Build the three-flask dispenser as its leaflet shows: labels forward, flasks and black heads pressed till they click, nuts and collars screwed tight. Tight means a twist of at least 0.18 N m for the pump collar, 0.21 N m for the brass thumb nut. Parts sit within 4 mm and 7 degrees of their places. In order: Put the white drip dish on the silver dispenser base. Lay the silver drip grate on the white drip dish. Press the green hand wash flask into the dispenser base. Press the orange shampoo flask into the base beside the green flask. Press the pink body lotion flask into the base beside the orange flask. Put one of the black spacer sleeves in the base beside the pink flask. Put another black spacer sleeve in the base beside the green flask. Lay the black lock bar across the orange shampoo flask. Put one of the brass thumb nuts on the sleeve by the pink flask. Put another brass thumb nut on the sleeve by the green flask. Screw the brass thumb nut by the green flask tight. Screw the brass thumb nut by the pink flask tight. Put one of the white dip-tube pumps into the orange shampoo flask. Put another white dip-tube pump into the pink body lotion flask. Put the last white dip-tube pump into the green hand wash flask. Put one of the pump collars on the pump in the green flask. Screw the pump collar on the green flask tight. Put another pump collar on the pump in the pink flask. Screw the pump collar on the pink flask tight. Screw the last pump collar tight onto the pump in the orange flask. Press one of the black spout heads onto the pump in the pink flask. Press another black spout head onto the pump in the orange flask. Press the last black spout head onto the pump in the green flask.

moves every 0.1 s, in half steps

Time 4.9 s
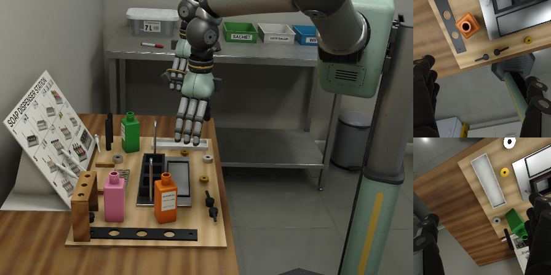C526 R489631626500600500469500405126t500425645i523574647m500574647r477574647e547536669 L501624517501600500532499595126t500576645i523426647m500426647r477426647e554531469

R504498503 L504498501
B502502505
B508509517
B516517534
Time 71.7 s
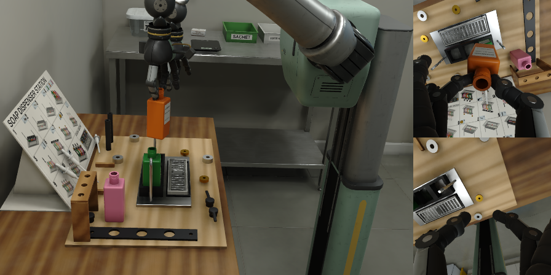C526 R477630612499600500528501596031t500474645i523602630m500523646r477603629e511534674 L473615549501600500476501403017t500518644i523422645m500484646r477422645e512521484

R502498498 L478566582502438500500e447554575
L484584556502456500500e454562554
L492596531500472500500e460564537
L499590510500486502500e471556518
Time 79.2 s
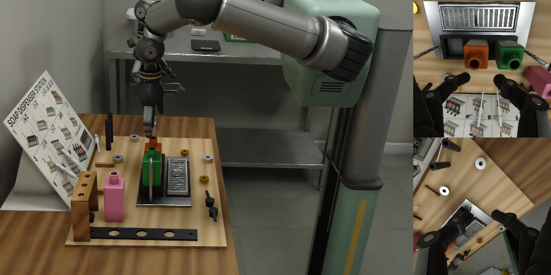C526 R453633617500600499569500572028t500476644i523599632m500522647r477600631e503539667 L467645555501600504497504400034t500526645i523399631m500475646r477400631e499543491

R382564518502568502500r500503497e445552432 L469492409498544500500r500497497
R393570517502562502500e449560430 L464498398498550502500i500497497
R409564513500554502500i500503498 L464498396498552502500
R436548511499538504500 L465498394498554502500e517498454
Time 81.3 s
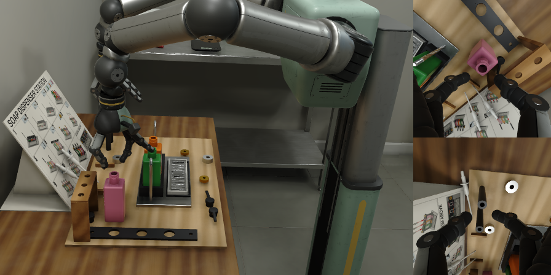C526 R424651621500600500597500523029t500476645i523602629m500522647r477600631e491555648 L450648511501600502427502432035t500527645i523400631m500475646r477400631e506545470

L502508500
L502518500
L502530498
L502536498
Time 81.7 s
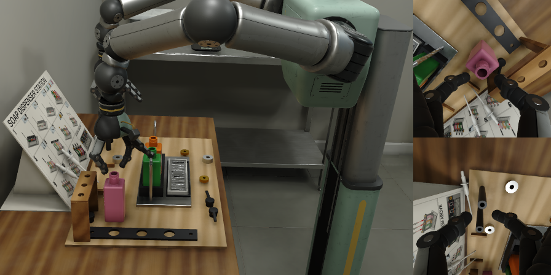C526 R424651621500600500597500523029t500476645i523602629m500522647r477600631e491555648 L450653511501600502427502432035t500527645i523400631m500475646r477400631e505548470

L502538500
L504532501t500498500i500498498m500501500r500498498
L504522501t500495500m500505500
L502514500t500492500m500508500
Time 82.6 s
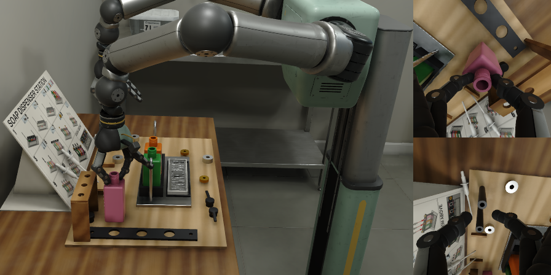C526 R424651621500600500597500523029t500476645i523602629m500522647r477600631e491555648 L450660511501600502427502432020t500520645i523401632m500483647r477401633e503553470

Lt500472485i500504503m500540475r500504503
L502496500t500473486i500506504m500539476r500506504
L504486501t500472486i500506504m500539476r500506504
L504474503500502500500t500473487i500507504r500507504
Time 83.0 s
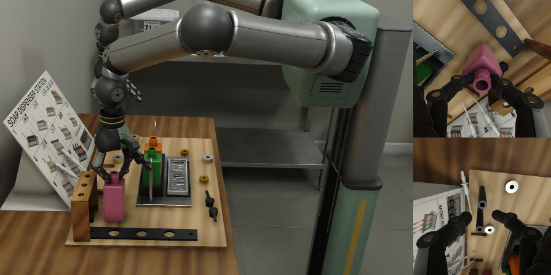C526 R424651621500600500597500523029t500476645i523602629m500522647r477600631e491555648 L450659511501600502427502432017t500518644i523407637m500484646r477408637e504552470

L505454509500512500500i500507504r500507504
L510436518500524500500i500507504r500507504e506456515
L513414534500544500500i500507504r500507504
R504498501 L517402549500564500500i500507504r500507504
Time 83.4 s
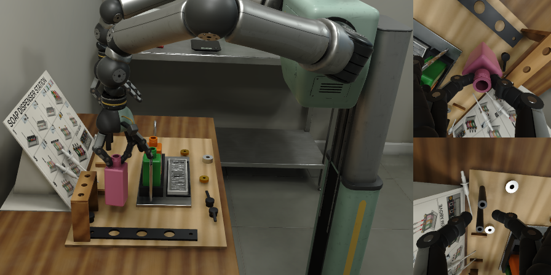C526 R424651621500600500597500523029t500476645i523602629m500522647r477600631e491555648 L451646515501600502415502447017t500518644i523416642m500484646r477416642e506543472

L520396561500578500500i500507503r500507503
L521400568500588500500
L521412568500590500500
L520424570500592500500e512442558
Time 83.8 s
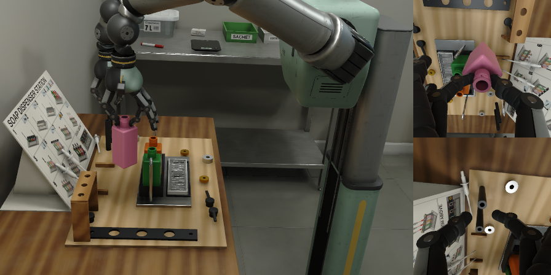C526 R424651621500600500597500523029t500476645i523602629m500522647r477600631e491555648 L455625528501600502400501508017t500518644i523423645m500484646r477423645e509528480

L521448568500592500500e510452560
L521468568500592500500
L521484568500590500500
L520494570500592500500
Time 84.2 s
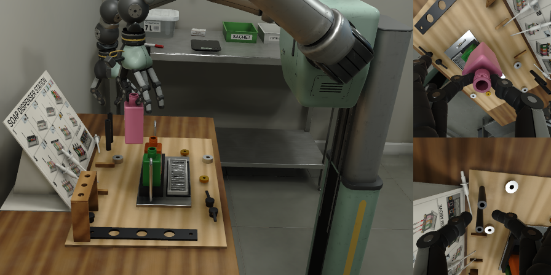C526 R424651621500600500597500523029t500476645i523602629m500522647r477600631e491555648 L459617543501600501428500570017t500518644i523423645m500484646r477423645e511519492

L521500568502592500500
L521498568502592502500
L523498566500592502500
L523498566500590500500
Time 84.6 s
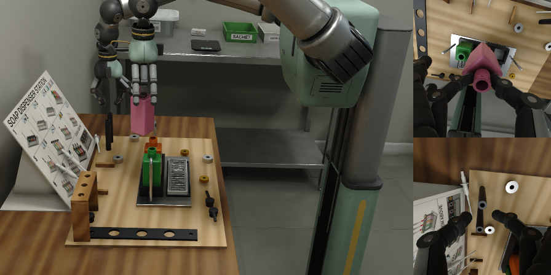C526 R424651621500600500597500523029t500476645i523602629m500522647r477600631e491555648 L463618558501600501489499599017t500518644i523423645m500484646r477423645e512516504

L521504568500592500500e509490566
L519512563502590500500e509494564
L518530557502582500500e500506559
L517552549502568500500e483528546
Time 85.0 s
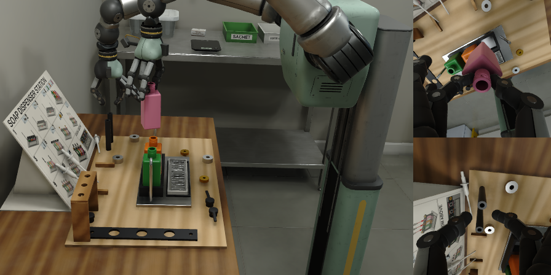C526 R424651621500600500597500523029t500476645i523602629m500522647r477600631e491555648 L468621573502600501553498585017t500518644i523423645m500484646r477423645e514514517

L512574532500548500500e464552527
L508588517500530500500e454570514
L503584505502514502500e457568504
L504570499e462564497
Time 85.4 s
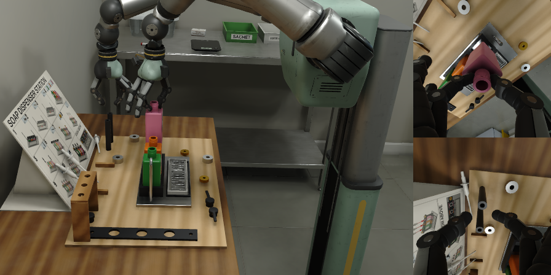C526 R424651621500600500597500523029t500476645i523602629m500522647r477600631e491555648 L469639578502600501573498568017t500518644i523423645m500484646r477423645e506526521

L505546497500500500500e474548498
L505528497
L502512498
hold
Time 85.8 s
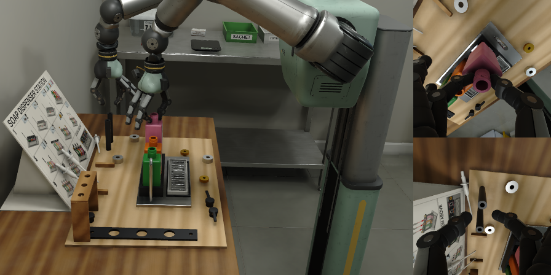C526 R424651621500600500597500523029t500476645i523602629m500522647r477600631e491555648 L469646578502600501573498568017t500518644i523423645m500484646r477423645e503533521

hold
hold
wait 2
L505496497
hold
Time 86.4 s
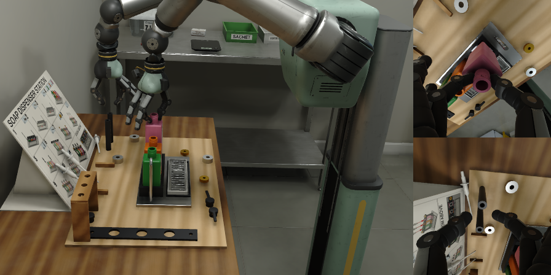C526 R424651621500600500597500523029t500476645i523602629m500522647r477600631e491555648 L469646578502600501573498568017t500518644i523423645m500484646r477423645e503533520

L503498496
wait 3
L502502498500498502500
L504508499500496502500
L504518499498496500500
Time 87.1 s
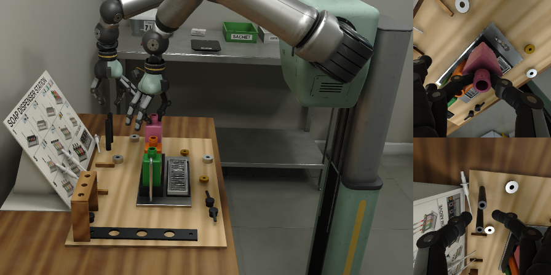C526 R424651621500600500597500523029t500476645i523602629m500522647r477600631e491555648 L469647577501600501572498570017t500518644i523423645m500484646r477423645e503533520

L505524497498496500500e487530504
L503528496e482540497
L503530496e484536498
L503522496
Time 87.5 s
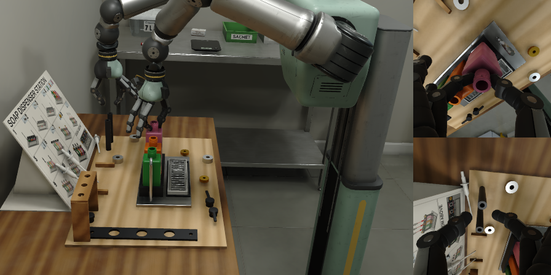C526 R424651621500600500597500523029t500476645i523602629m500522647r477600631e491555648 L469653577502600500571499571017t500518644i523423645m500484646r477423645e500540520

L504512499
L504506499
L502500498
hold
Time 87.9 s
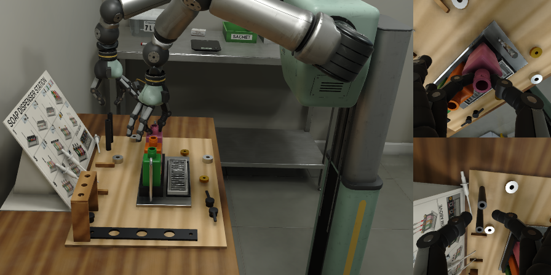C526 R424651621500600500597500523029t500476645i523602629m500522647r477600631e491555648 L469655577502600500571499571017t500518644i523423645m500484646r477423645e499541521

hold
L502502498t500469483i500499500m500545468r500499500
L502506498t500460473m500554451
L502510498t500459472m500555449
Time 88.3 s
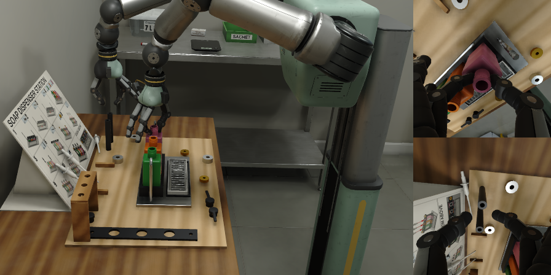C526 R424651621500600500597500523029t500476645i523602629m500522647r477600631e491555648 L469657577501600500570499571016t500517644i523422645m500484646r477422645e499541521

L502516498m500555448
L504520499i500501500r500501500
L505526497e492530501
L503530494e488540498
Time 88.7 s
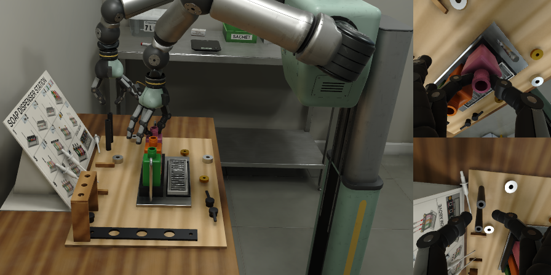C526 R425651621500600500597501523029t500476645i523602629m500522647r477600631e491555648 L470658578501600501570499571016t500516643i523423645m500483645r477423645e499543521

L501534494e488540498
L501536494t500461473m500556450
hold
hold
L501530494
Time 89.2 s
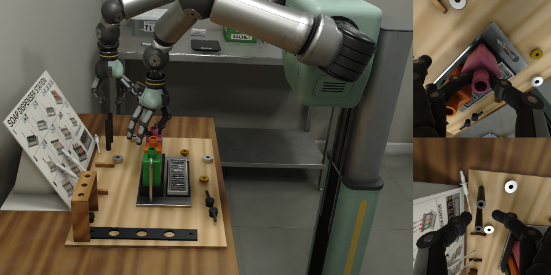C526 R425651621500600500597501523029t500476645i523602629m500522647r477600631e490555647 L470658578501600501570498571016t500516642i523423645m500482644r477423645e498546520

L501524494
L501516494
L501506494
L501498494
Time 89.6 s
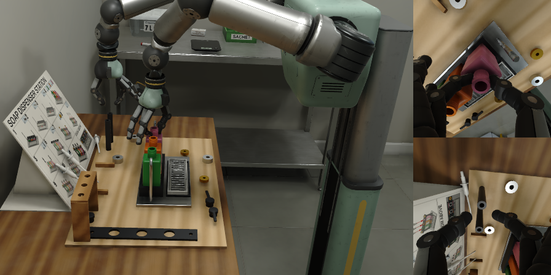C526 R424651621500600500597500523029t500476645i523602629m500522647r477600631e490555647 L470658578502600500570498571016t500516642i523423645m500483645r477423645e498545520

L501492494
L501488496
L501488496
hold
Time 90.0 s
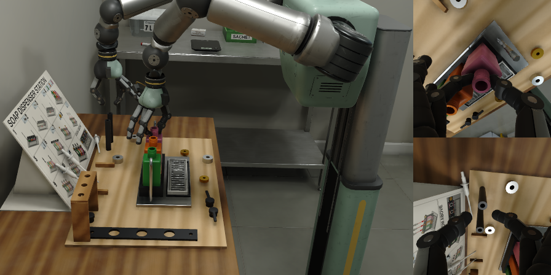C526 R424651621500600500597500523029t500476645i523602629m500522647r477600631e491555648 L470658578502600500571499571016t500517643i523423645m500483645r477423645e498545519

hold
hold
R505508497 Lt500477489m500535481
R505518497 Lt500500499m500501500
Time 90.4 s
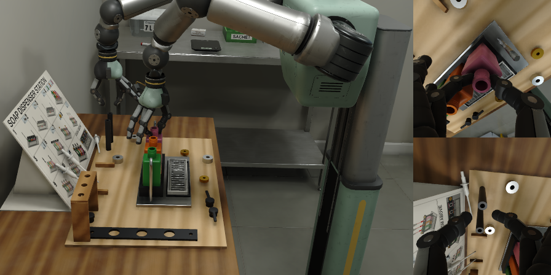C526 R424653621500600500597500523029t500476645i523602629m500522647r477600631e491555648 L470657578502600500571499571017t500518643i523423645m500483645r477423645e498545519

R504528499 Lt500501500m500500501
R504536499 Lm500500499
R504538499 Lt500499499m500500499
R502534498t500501500m500498500r500502498 Lt500499499i500498499m500499499r500498499
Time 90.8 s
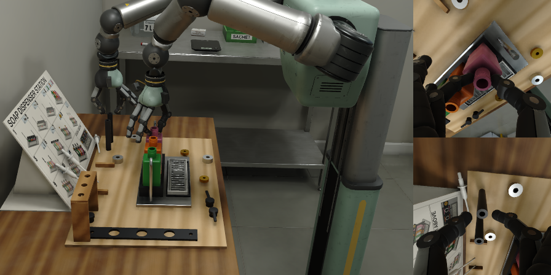C526 R424660621500600500597500523029t500476645i523602629m500522647r477600631e490560647 L469656577501600500570499571022t500521644i523423645m500481645r477423645e498544519

R502524498t500504500m500495500 Lt500501499m500498499
R502514498t500508500m500495500 Lm500498500
Rt500509500m500495500
Rt500504500m500495500
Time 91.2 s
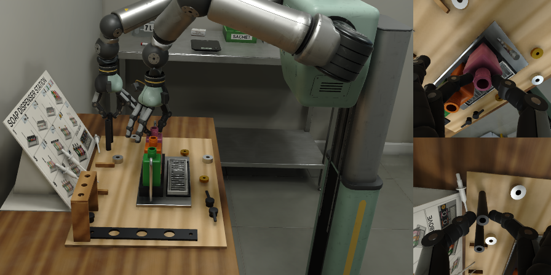C526 R424663621500600500597500523016t500483645i523602629m500517647r477600632e489562647 L469656577501600500570499571025t500522643i523421644m500480645r477421644e498544519

Rt500504500m500495500 Lt500499500
Rt500503499i500499501m500493498r500502498
Rt500508497i500496504m500487494r500499500
Rt500512495i500494505m500482491r500496503
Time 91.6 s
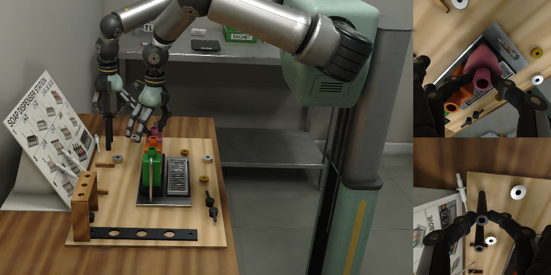C526 R424663621500600500597500523012t500484645i523601631m500514646r477597634e489562647 L469656577501600500570499571025t500522643i523421644m500479645r477421644e498544519

Ri500494505r500495504
Rt500513495i500494505m500483493r500496503
Ri500494505r500497502
Ri500493505
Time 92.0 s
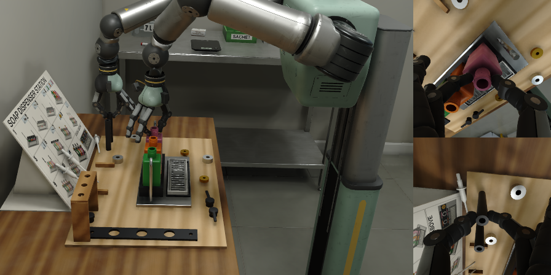C526 R424663621500600500597500523011t500485644i523593637m500514646r477589640e489562647 L469656577501600500571499571025t500521643i523421644m500479645r477421644e498544519

Lt500499500
hold
Ri500496502m500482492r500502499
Ri500496503
R505492497i500495503 L502492498
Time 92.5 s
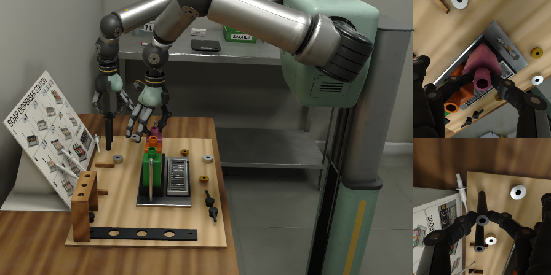C526 R424663621500600500597500523011t500485644i523587641m500514646r477588641e489562647 L469656577501600500571499571024t500521643i523421644m500479645r477421644e498544519

R505482497 L502482498
R504466499i500501499 L503464496500498500500
R507446497i500500499 L505442493500496502500
R514426490500504500500i500499500 L509426477500490500500i500498499r500498499
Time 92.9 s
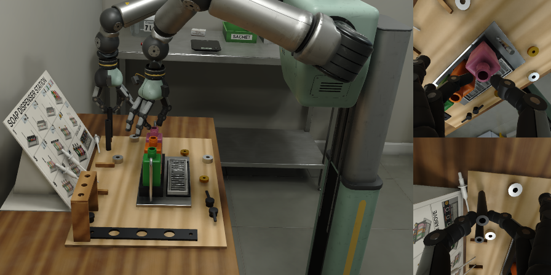C526 R424656621500600500597500523011t500485644i523585642m500514646r477589640e490558648 L469649577501600500570499572024t500521643i523421644m500479645r477421644e500539518

R527410480500508500500i500497502 L513416453500478500500t500502501i500488494m500498501r500488494
R545402466500514500500i500495502 L518422428502466500500t500503501i500484491r500484491
R566398451500522500500e523436520 L526438405502456500500t500504501i500487492m500497501r500487492
R581404439500528500500i500498501e529426512 L530462391500448498500t500503501i500489492r500489492
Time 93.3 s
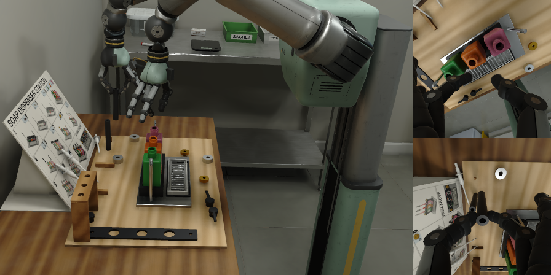C526 R433636614499600499599501513011t500485644i523579645m500514646r477589640e495546653 L472634563500600501551499586028t500523644i523407636m500478646r477407637e503530500

R591410432500532500500i500499501e530422500 L531482385500444498500i500492494r500491493
R595428431500534498500e529428492 L531494383500444500500i500493495
R595448431500534498500e522448489 L531498383500444500500
R588472436500530498500e514464486 L529498385500444500500t500501500
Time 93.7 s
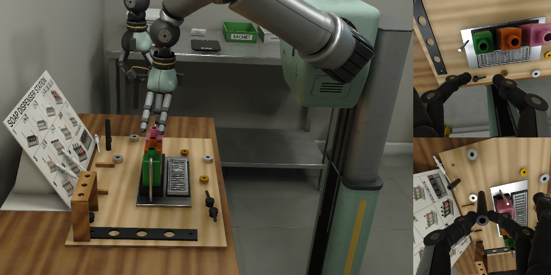C526 R452621600498600500599502488011t500485644i523578645m500514646r477589640e502530654 L478631538500600501511499599031t500525645i523398630m500476646r477399630e510530476

R579494443498528498500e506480485 L529500383500444498500r500499499
R561510456498522498500e496496487 L527500393500448498500
R540518473500514498500 L525500407498454498500
R520516487 L518498430498466500500
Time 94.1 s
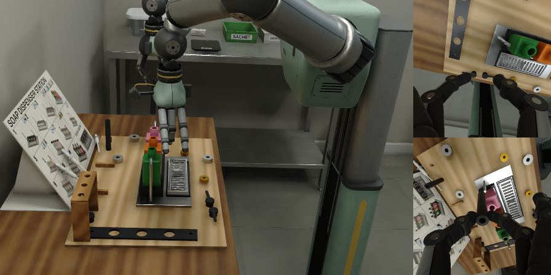C526 R465622590499600500596501472011t500485644i523578645m500514646r477589640e502528652 L484631515501600502472499596032t500525645i523397629m500476646r477398629e521532455

R508508497498502498500 L512498455498478500500
L509498479500488500500
hold
hold
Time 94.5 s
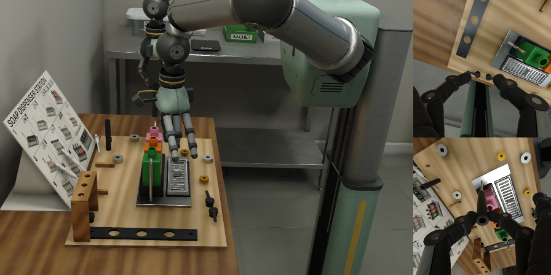C526 R466623589500600500596500471011t500485644i523578645m500514646r477589640e501529652 L485631508501600502461499592032t500525645i523397629m500476646r477398629e525534450

L502498502498500500500
hold
hold
hold
hold
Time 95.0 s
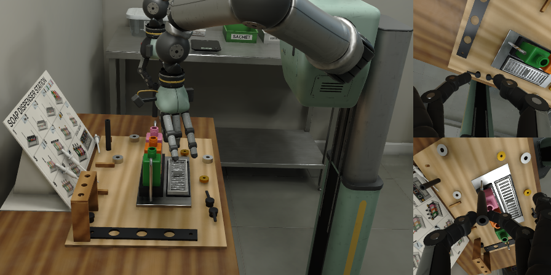C526 R466623589500600500596500471011t500485644i523578645m500514646r477589640e501529652 L485631508501600501461499592032t500525645i523397629m500476646r477398629e525534450

R504500503 L502498502
R503500505500500502500 L501498504
hold
hold
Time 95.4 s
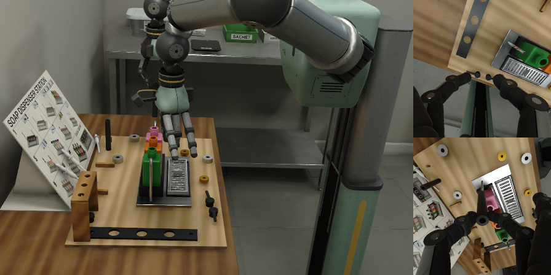C526 R466623590499600500596501471011t500485644i523578645m500514646r477589640e502529653 L485631509501600501461499592032t500525645i523397629m500476646r477398629e525534451

R502498500
R502500500
R502502500
R502506500500500498500
R502514502
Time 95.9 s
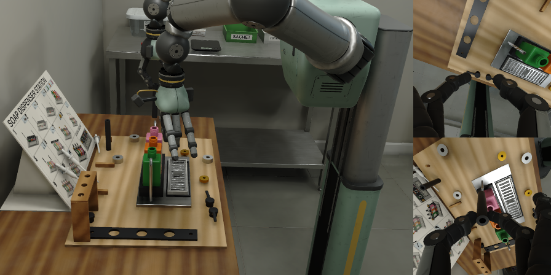C526 R466624590500600500596500471011t500485644i523578645m500514646r477589640e501529652 L485631508501600501461499592032t500525645i523397629m500476646r477398629e525534451

R502520502498500498500
R502518502
R502516502
R504512501
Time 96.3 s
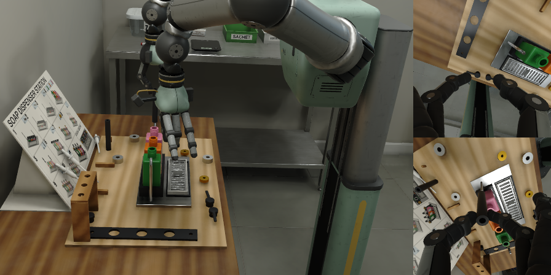C526 R466628590501600499596499471011t500485644i523578645m500514646r477589640e500532652 L485631509501600501461500592032t500525645i523397629m500476646r477398629e525534451

R504508501
hold
hold
hold
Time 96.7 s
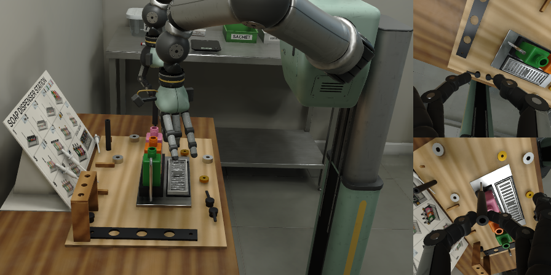C526 R466630590501600499596499471011t500485644i523578645m500514646r477589640e499533652 L485631508501600501461499592032t500525645i523397629m500476646r477398629e525534451

R502510500
R502526500
R502548500
R502564502
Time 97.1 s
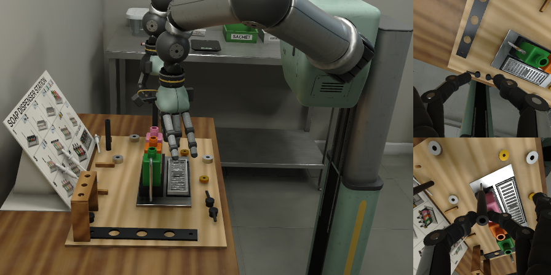C526 R466637590501600499596499471011t500485644i523578645m500514646r477589640e498536652 L485631508501600501461499592032t500525645i523397629m500476646r477398629e525534451

R504572503e481538489
R504576503e482540487
R504572501e482542487
R504566501 L504498501
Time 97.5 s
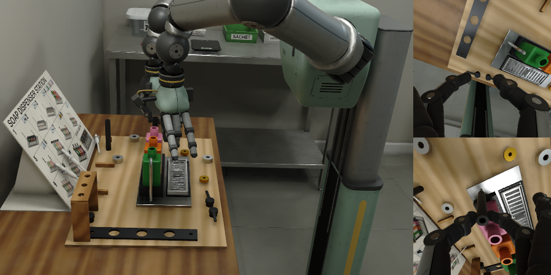C526 R466654590501600499596499471011t500485644i523578646m500514646r477589640e494545650 L485631508501600501461499592032t500525645i523397629m500476646r477398629e525534451

R502552500
R502538500
R502524502
R502512502
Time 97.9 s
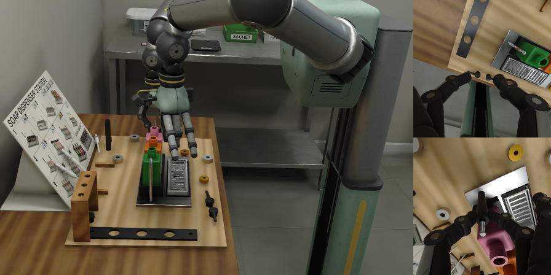C526 R466661590501600499596499471011t500485644i523578646m500514646r477589640e492550649 L485631508501600501461499592032t500525645i523397629m500476646r477398629e525534451

hold
hold
hold
hold
Lt500507503i500504503m500492502r500504503
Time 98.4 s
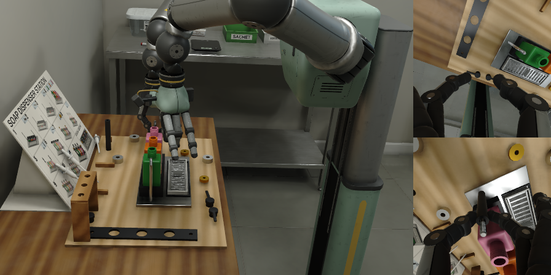C526 R466661590501600499596499471011t500485644i523578646m500514646r477589640e492551649 L485631508501600501461499592032t500526645i523398629m500476646r477398629e525534451

Lt500524505i500513509m500476504r500512509
Lt500540503i500522514m500463503r500522515
Lt500539499i500523513m500463499r500523514
Lt500530495m500472496r500517509
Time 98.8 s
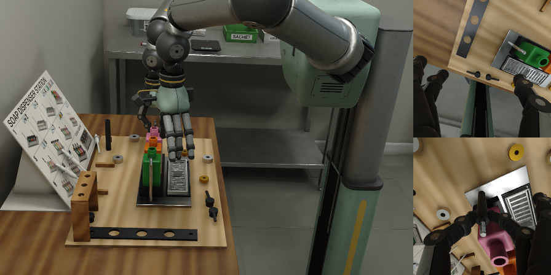C526 R466661590501600499596499471011t500485644i523578646m500514646r477589640e492551649 L485631508501600501461499592109t500563649i523421644m500437650r477420644e525534451

Lt500517495
Lt500509497
hold
Rt500509496i500501499m500487495
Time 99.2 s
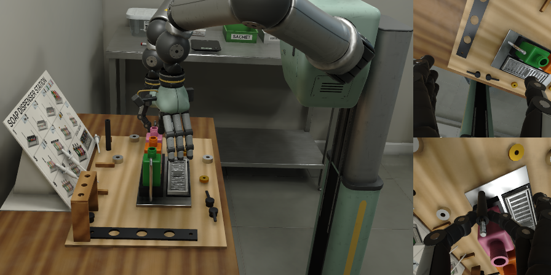C526 R466661590501600499596499471011t500485644i523578645m500514646r477589640e492551649 L485631508501600501461499592126t500575645i523425646m500427647r477425646e525534451

Rt500503499i500500499m500495499
Rt500499500i500500501m500501500
Ri500500501
Rt500499500
Rt500499500i500499500m500500499
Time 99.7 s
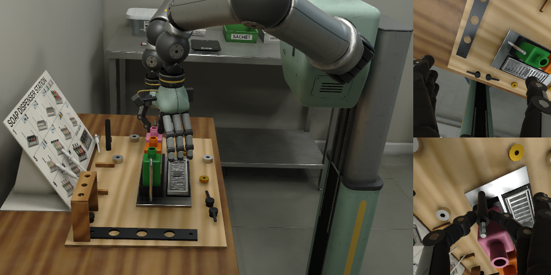C526 R466662590501600499596499471015t500484644i523579646m500516647r477589640e492551649 L485631508501600501461499592126t500576645i523425646m500427647r477425646e525534451

Rt500497500m500502500
Rt500494500i500508495m500505500r500504497
Ri500512493r500507495
Ri500514492r500510492
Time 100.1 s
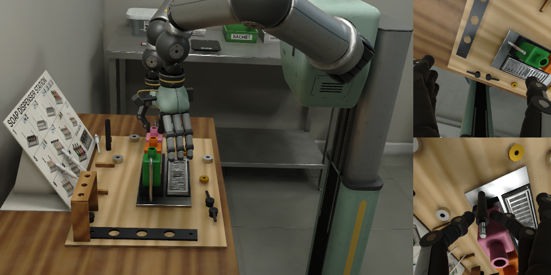C526 R466662590501600499596499471023t500479645i523584642m500520646r477592638e492551649 L485631508501600501461499592126t500576645i523425646m500427647r477425646e525534451

Ri500513491r500507494 L502500500t500498500i500503500m500501499r500502500
R502490500i500511492 L498510498500502500500t500495500i500506500m500505499r500506500
R502478500i500508493r500506495 L493522493500506500500t500492500i500508500m500508500r500509500e491508505
R502458500i500508493r500507494 L482544485500510500500t500490500i500509500m500509500r500510500e485518504
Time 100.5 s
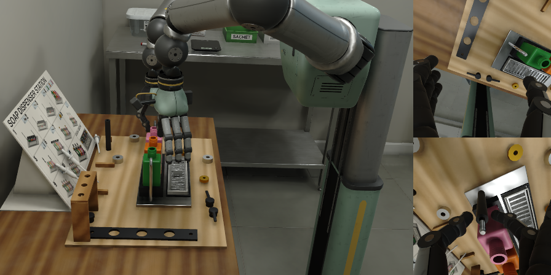C526 R466660590501600499596499471026t500477645i523597634m500521646r477596635e492550649 L484634508501600501463499593121t500571645i523432647m500432647r477432647e524535451

R502440502t500498500i500504496m500502500r500507494 L473564478500516502500t500490500i500510500m500510500r500510500e480532501
R495426503i500504496 L466584471500520502500t500492500i500511500m500510500r500510500e473544502
R485422508500498500500m500501500 L460596466500524500500t500493500i500511500m500510500r500510500e470566498
R466434513500496500500r500501499 L457602464500524500500t500494499i500505500m500510500r500510500e470576498
